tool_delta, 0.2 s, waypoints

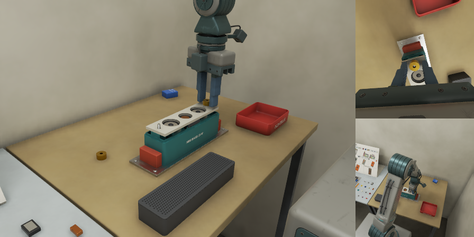R 78 244 665, 0 100 0, 63 0 -78, 31. Camera 1138, 1 41 91, 100 -2 0

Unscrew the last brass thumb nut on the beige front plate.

R500500500500500560500
